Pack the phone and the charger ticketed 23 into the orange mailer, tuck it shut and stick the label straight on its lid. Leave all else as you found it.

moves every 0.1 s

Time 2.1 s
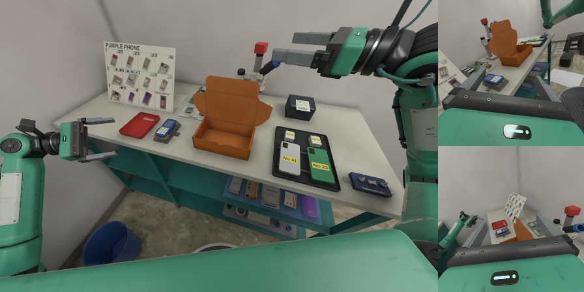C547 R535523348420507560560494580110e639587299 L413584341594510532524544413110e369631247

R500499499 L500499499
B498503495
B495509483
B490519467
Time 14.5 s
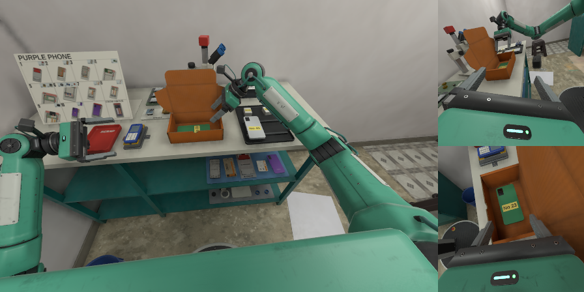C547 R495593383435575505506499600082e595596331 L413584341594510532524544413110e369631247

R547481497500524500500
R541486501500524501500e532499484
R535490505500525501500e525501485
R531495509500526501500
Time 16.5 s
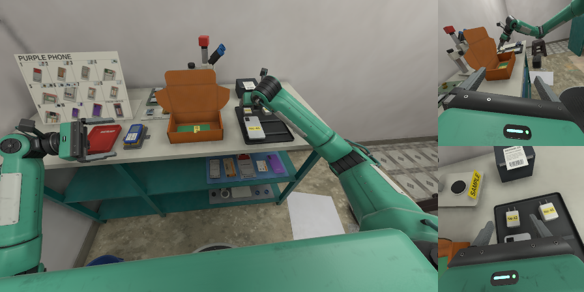C547 R538600410496570571600500505082e608600322 L413584341594510532524544413110e369631247

hold
R501504502500500500478
R501510505
R500516508500501500500
R500520510500502500500
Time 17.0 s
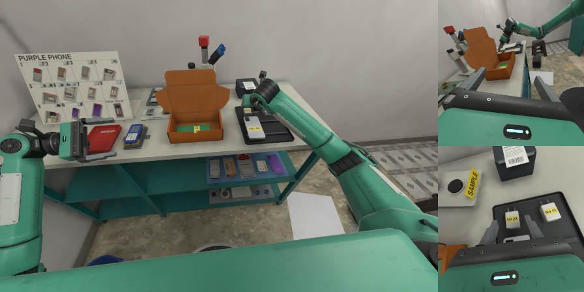C547 R538604413497570571600500504060e607602322 L413584341594510532524544413110e369631247

R500520510
R500518508
R500514506500500500500
R500511505
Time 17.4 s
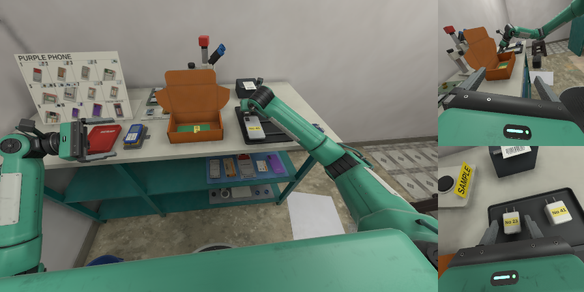C547 R538612416498571571600500503060e605604321 L413584341594510532524544413110e369631247

hold
R501501500
hold
hold
R501499499500500500460 L501499499500500500460
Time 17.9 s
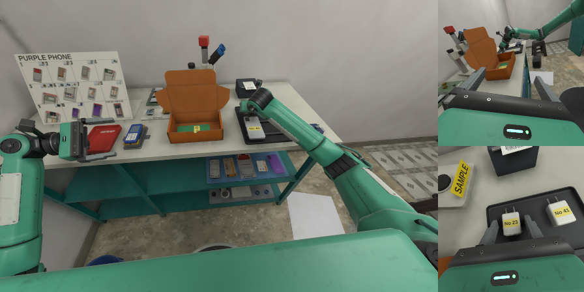C547 R538614417498571571600500503060e605605321 L413584341594510532524544413110e369631247

R500499499500500500460 L501499499500500500460
R500499499500500500460 L501499499500500500460
R500499500500500500490 L500499499500500500462
R501499500500500500490
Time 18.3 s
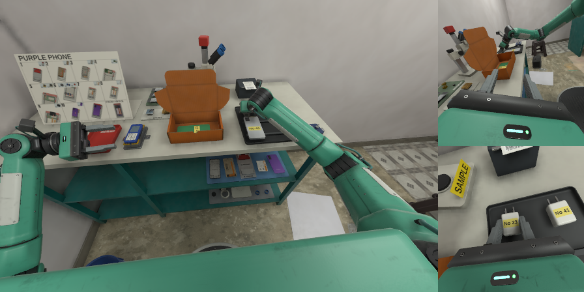C547 R538614417498571571600500503037e605605321 L413584341594510532524543413048e369631247

R501499499500500500490
R501498499 L501499501501499501500
R501494498 L502498509502495506500
R501488497 L503496519504490512500
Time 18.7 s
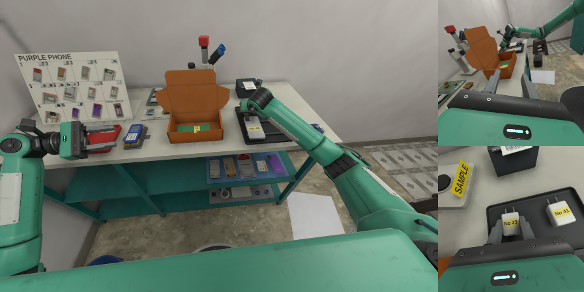C547 R538613417498571570600500503037e605604321 L413584343593513534525545415047e369630247

R501480495 L502491531509483518500
R501474492 L499486541514478523500
R501471485 L493479544519476524500
R501471478 L488472543524477523500e495488521
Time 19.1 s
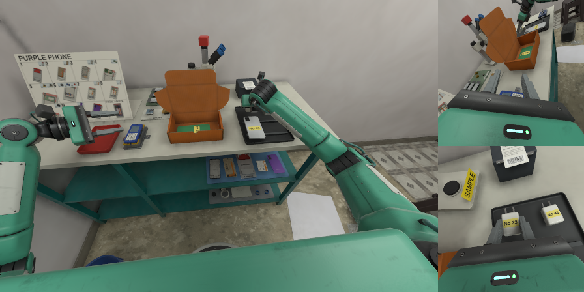C547 R538604414498571571600500503037e606601323 L413579359573529562531568433047e363623253

R499472472500497500500 L484465539528479522500e501494521
R498475471500494500500 L482459534530481521500e504497520
R494480473500489500500 L482454528531484521500e506498519
R490486477500484500500 L484451523532486521500
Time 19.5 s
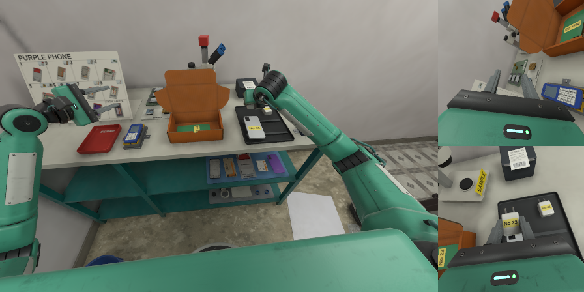C547 R537594404494571570600500509037e610598322 L407565372548518586521593469047e364621261

R488491482500481500500 L486450518533488522500
R487494484500480500500 L489449513533490522500
R486496485500480500500 L492450508532491522500
R486497486500479500500 L496453504531492523500
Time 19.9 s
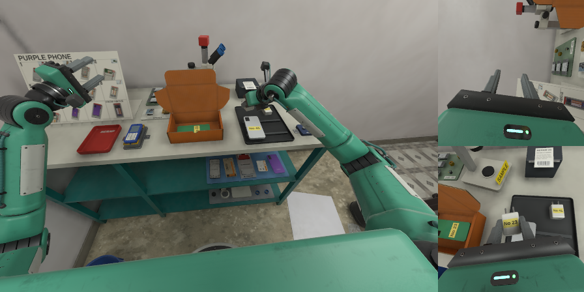C547 R532591397476571566594499535037e615597319 L401545379532487594492598516047e366620267

R487497487500479501500 L500456500531493524500
R487496486500480501500 L503459498531493525500e479475497
R486496486500480500500 L507464495530494526500e468461491
R485496486500480500500 L510469494529495527500
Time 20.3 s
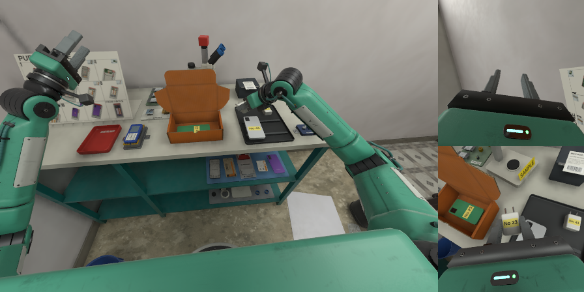C547 R525590391455571554577500564037e617597318 L402525380533455583452568556047e358610267

R485497486500480500500 L512476494528495528500
R484497486500480500500 L513483494527494529500
R482497487500480500500 L515490494527495529500
R480497489500480500500 L518496495526496530500
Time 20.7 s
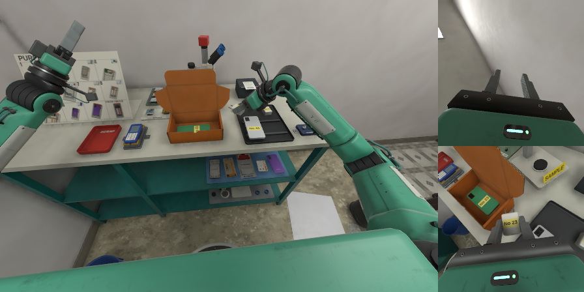C547 R518589385441571539555500583037e616596319 L407518378549442565429516568047e344585263

R478498490500480500500 L520504498525496531500
R476498490500481501500 L521510500524496532500
R473498491500481501500 L521517503523497532500
R469499493500481500500 L519523505523498533500
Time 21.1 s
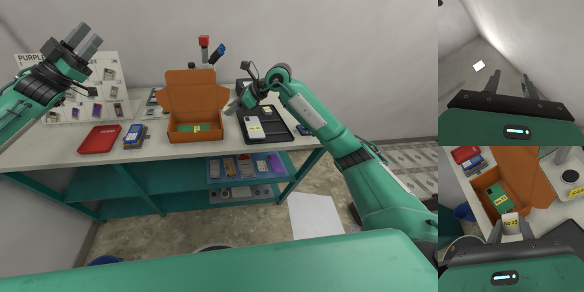C547 R509588382433571523533500594037e609596324 L415520378568447550429466561047e344575267

R465499496500483500500 L517530508522499533500
R462500498500485500500 L515536511521500534500
R461501499501486500500 L513542513520501534500
R461501501501487500500 L509547514519502535500
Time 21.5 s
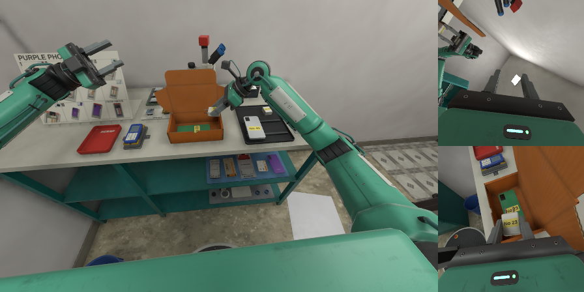C547 R492589381430571504506500600037e595595331 L422536383590475537461416539047e347571274

R462504500500489500500 L505553515518505535500
R464506500500491500500e463501510 L501556515516507535500
R468507500500493501500 L496560515514510536500
R474507500500496501500 L491560513512513536500
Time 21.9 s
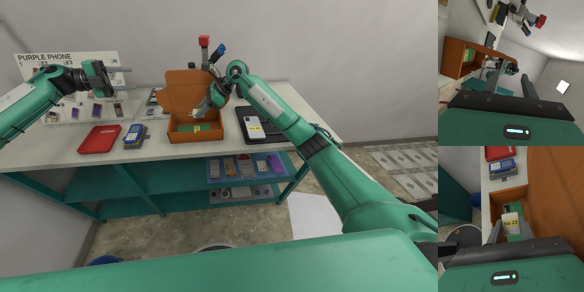C547 R476592382430571494492501600037e580595335 L422560390595515526511402517047e352568284

R482506500501498500500 L487559509509515533500e519488530
R489503499501499500500 L486552505506515529500
R495500499 L487539502504512523500
L492525501502509515500
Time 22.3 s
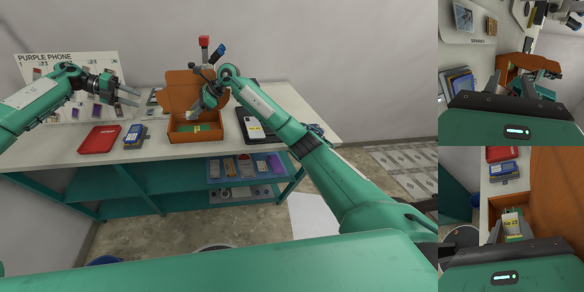C547 R470594382430571493490500599037e576595336 L417581393586549512549413501047e358564294

L496512500501505508500
hold
hold
hold
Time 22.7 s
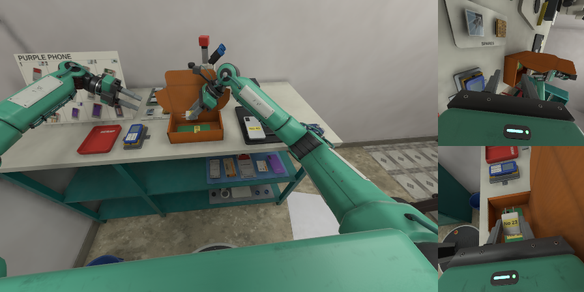C547 R470594382430571493490500599037e576595336 L415586393582557508558418497047e360563296

hold
L502498499
L503497499
L503497498
hold
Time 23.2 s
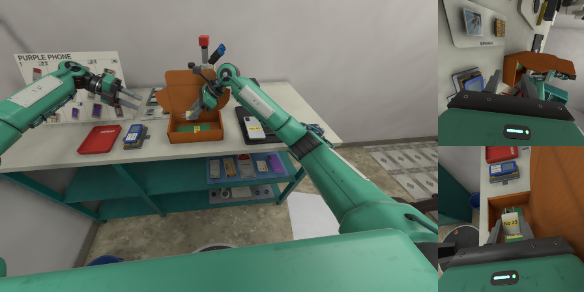C547 R470594382430571493490500599037e576595336 L415586393582557508558418497047e360563296

hold
R501507499
R500515499
R500526499
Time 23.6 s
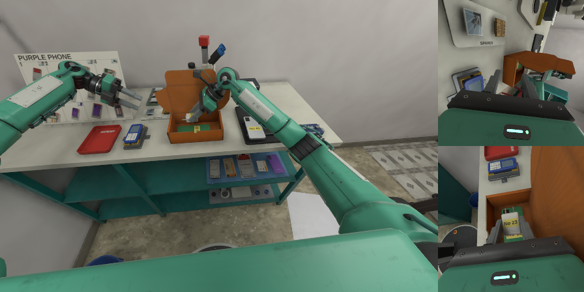C547 R470598382430571493490500599037e576597335 L415586393582557508558418497047e360563296

R501531499
R501528499
R501521499
R501515499
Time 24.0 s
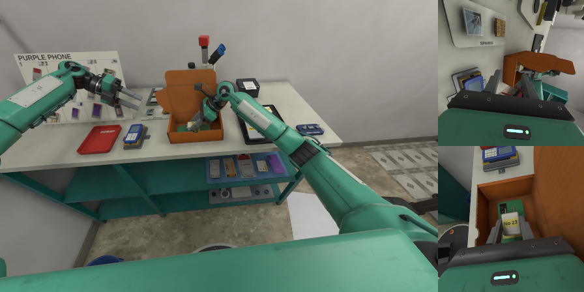C547 R470610382430571493490500599037e577602333 L415586393582557508558418497047e360563296

R501511499
R501505500
hold
hold
hold
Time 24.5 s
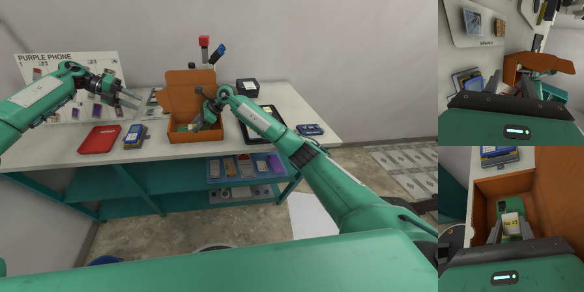C547 R470612382430571493490500599037e577604332 L415586393582557508558418497047e360563296

R501499499500500501510
hold
hold
hold
R505495499
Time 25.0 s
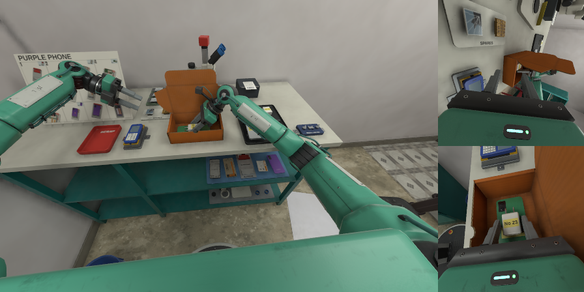C547 R470612382429570493490500599047e577604332 L415586393582557508558418497047e360563296

R511489500
R520480501
R529471502 L502499499
R538466504499501500500
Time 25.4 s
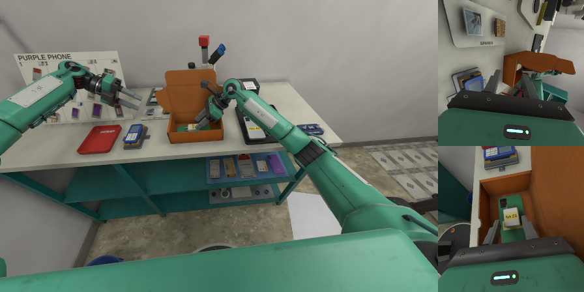C547 R477605382429570493490500600047e583601332 L416586393582557508558418497047e360563296

R544466505497502501500e524489499
R549471505495503503500e526494495
R552477507493505505500
R553482508491507506500
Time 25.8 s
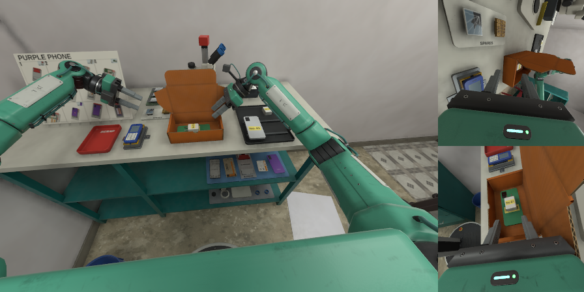C547 R497592385426567492495506600047e595597330 L416585393582557508558418497047e360563296

R554485508490507506500
R551488510485511505500
R545490514477517504500
R534494516470522501500 L502499499500499500500
